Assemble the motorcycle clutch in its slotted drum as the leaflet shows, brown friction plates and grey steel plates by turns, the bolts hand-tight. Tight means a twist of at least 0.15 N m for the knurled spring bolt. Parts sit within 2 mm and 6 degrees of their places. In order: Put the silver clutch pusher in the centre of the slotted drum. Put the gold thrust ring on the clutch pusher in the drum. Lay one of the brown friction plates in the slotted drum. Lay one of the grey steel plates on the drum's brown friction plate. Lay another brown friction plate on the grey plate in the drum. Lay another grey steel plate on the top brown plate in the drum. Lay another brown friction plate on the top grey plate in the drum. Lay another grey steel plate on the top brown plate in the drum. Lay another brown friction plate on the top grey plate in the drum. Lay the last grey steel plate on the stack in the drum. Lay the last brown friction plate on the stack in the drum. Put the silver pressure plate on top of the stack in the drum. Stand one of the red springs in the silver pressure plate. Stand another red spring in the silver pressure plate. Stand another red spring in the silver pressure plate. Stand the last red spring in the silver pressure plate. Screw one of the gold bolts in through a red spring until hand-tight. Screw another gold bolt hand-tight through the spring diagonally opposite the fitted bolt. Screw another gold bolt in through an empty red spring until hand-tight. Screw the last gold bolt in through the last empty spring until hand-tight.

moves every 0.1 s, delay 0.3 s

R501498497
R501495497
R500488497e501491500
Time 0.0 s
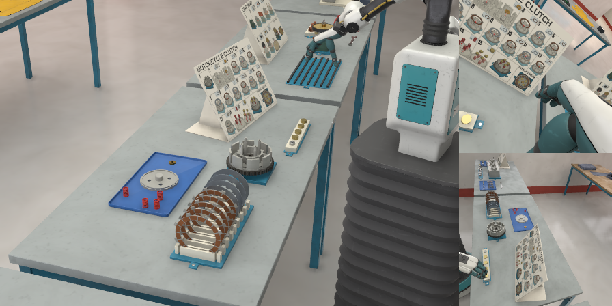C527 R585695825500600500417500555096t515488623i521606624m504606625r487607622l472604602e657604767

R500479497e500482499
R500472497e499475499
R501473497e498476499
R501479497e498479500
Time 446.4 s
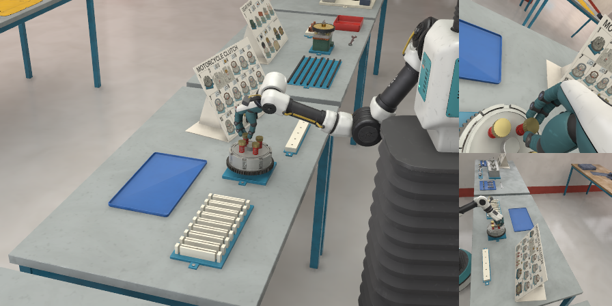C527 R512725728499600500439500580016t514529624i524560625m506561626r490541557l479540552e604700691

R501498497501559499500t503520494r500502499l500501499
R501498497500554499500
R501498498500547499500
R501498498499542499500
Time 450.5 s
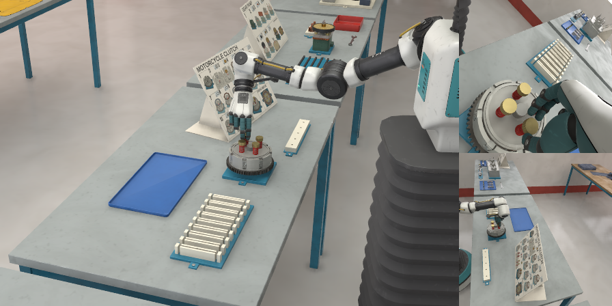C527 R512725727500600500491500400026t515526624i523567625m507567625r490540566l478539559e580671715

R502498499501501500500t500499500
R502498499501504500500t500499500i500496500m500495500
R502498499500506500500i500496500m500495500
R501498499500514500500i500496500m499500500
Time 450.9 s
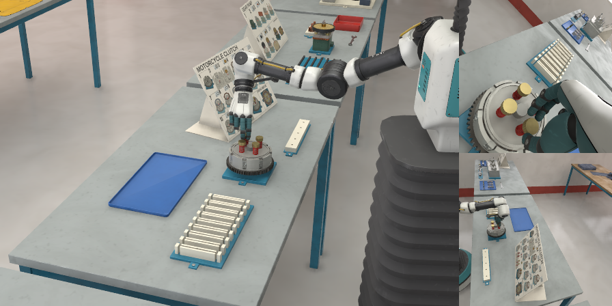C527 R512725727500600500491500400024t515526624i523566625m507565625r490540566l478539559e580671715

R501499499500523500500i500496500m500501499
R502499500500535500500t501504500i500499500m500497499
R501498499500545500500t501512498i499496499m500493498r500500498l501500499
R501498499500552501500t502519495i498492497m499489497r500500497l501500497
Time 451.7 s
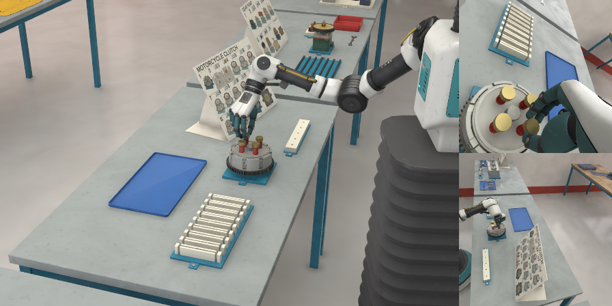C527 R512725727501600501432501426018t515528624i523560626m506562626r490540564l479539558e600687720

R500498499501560500500r500500497l500501498
R501498499501559500500
R501498499501560500500t501521493m500486494r500501497l500500498
R501499499501560500500
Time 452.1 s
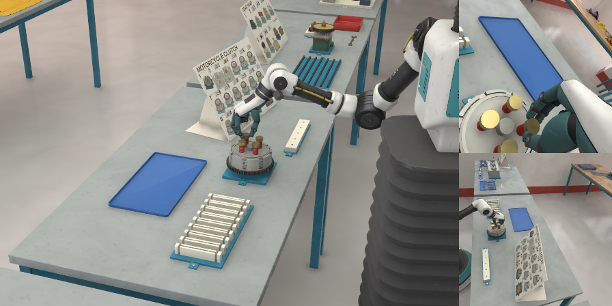C527 R512725727500600500400500495017t515529624i523560625m506561626r490540561l479540555e611697711

R502498499501560499500r500501498l500501498
R502498499501560499500
R502499499500560499500r499501498
R502499498500559499500
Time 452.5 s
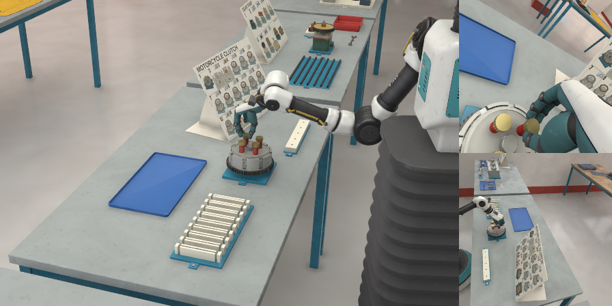C527 R512725727499600499427500569017t515529624i523560625m507561626r490541558l479540553e605701693

R502498498500560499500
R502498497500556499500m498485493r500502499l500501499
R502498497500549499500
R502498497500543499500
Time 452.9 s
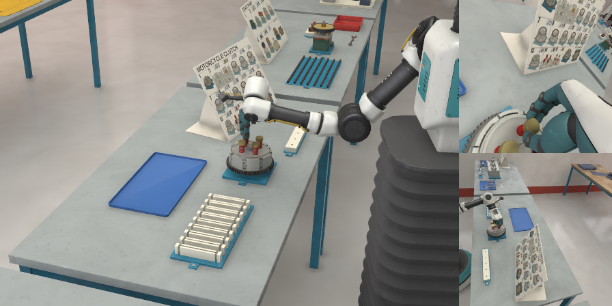C527 R512725728499600500499500600017t515529624i523560625m507562626r490542556l478541552e590692684

R502498497499533499500
R502498497499519499500
hold
hold
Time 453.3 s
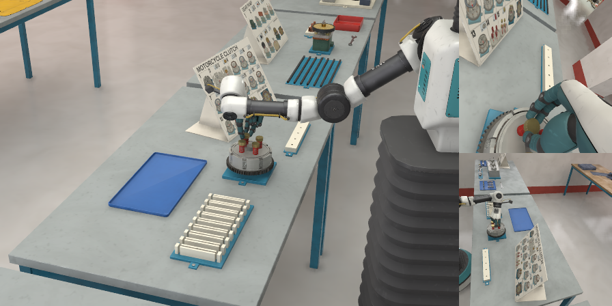C527 R512725728499600501563500578016t515529624i523560625m506561626r490543556l478542551e574676685

hold
R502498497499498500500t500511497i499494498m500492497
R502498497499496500500t500501500i500499500m500499500
R502498497500488500500t500498500i500502500m500502500
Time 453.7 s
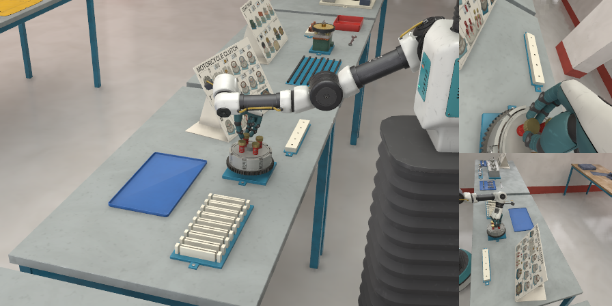C527 R512725728500600501575500566016t515529624i523560625m505561626r490543556l478542551e570669686

R501498496500478499500t500497500i500504500m500504500
R501499497500465499500t500497500
R500498498499454500500i500502500m500503500
R501499499500446500500t500500499
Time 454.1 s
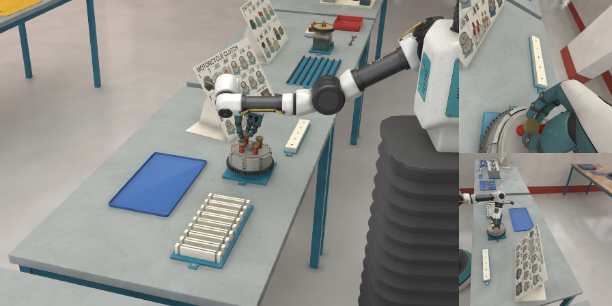C527 R512725728500600501568500573020t515527625i524562626m506563626r490543556l478542551e571672686

R501498499500443500500t500501500
R501499499501440500500i500502500m500502500r500499501l500500501
R501498499500439500500r500498502l500499502
R501498498500439500500m500501500r500497503l501498503
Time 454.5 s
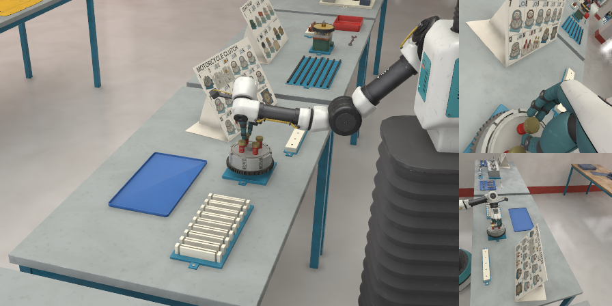C527 R512725727500600500511500599025t515525624i524565626m506566626r490543556l478542551e584688684

R500498499500440501500t500501500r500498506l501498505
R500498499500439501500
R501498498500439501500m501499499l500500503
R501498498499440500500r500500502l500500502
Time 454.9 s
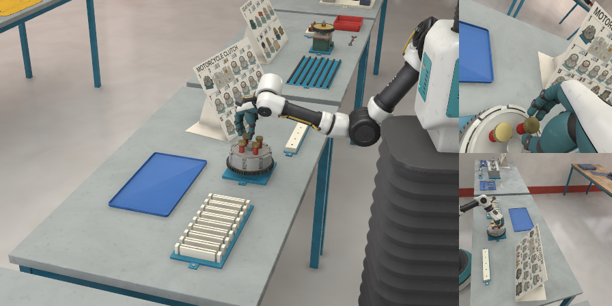C527 R512725727501600500435500576026t515526624i524567626m506568626r490541558l478541553e601699689

R501498498499441500500r500500502
R501498499499442500500r500500502l500500502
R501498499499442500500r500500502
R501497500499442499500r500500502l500500501
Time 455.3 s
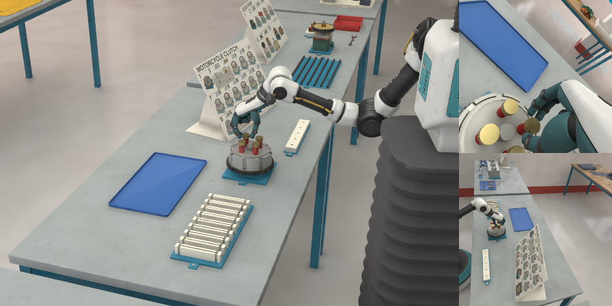C527 R512725727501600501400500505025t515527624i524567626m506567625r490540563l478540557e610699706

R501497500498442499500l501499501
R501497499498445499500
R501497499498452500500
R501497498499458500500
